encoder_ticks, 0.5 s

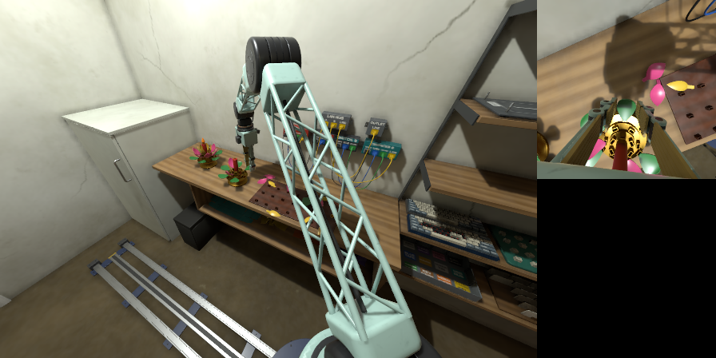R joints 1 51 72 -3 56 80, 988 -30 85, 2 -5 -100, -98 -18 -1, 48. Torso joints 18. Base. Head -20 37. Camera 62 181 682, 75 -27 -60, -34 -94 0
2058,2629,2864,2013,2689,2964,48,18,0,0,2048,1823,2465

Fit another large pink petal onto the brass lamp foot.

2058,2622,2859,2013,2702,2963,56,18,0,0,2048,1824,2466
